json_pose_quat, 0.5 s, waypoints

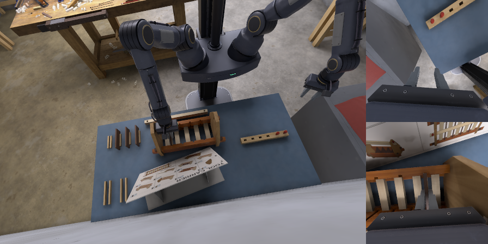R 456 -352 73, 18 -1 -98, 0 -100 1, 7. L 421 358 191, 0 0 -100, -58 -82 0, 38. Base. Camera 794 -241 947, -43 -3 -90, 15 98 -10
{"right": {"position": [0.456, -0.352, 0.073], "rotation": [0.003, 0.996, 0.000, 0.093], "gripper": 0.007}, "left": {"position": [0.421, 0.358, 0.191], "rotation": [0.001, 0.953, -0.302, -0.002], "gripper": 0.038}, "base": [0.000, 0.000, 0.000]}

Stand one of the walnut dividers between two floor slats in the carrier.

{"right": {"position": [0.455, -0.353, 0.057], "rotation": [0.004, 0.996, 0.000, 0.092], "gripper": 0.000}, "left": {"rotation": [0.000, 0.953, -0.302, -0.002]}}
